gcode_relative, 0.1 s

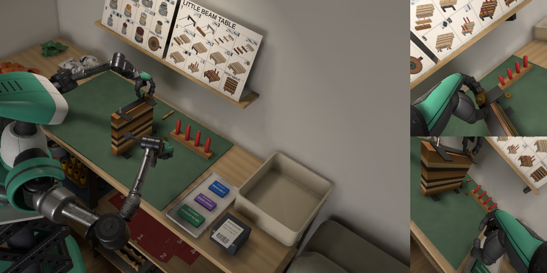R 537 -146 1030, 0 0 -100, 73 68 0, 10, tips 18 29 106, 18 65 108, 7 44 74, -10 40 66, -21 40 60. L 617 207 1085, 9 -13 -99, -96 -29 -5, 40, tips 15 -19 125, 23 -74 125, 6 -75 125, -10 -40 65, -22 -39 59. Base. Camera 45 -1182 2232, 41 62 -67, 89 -44 14

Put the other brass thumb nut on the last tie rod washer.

T1 G91 G1 X0.0 Y-0.1 Z3.3 A0.0 B0.0 C0.0 S10.5
T2 G91 G1 X0.1 Y0.0 Z2.9
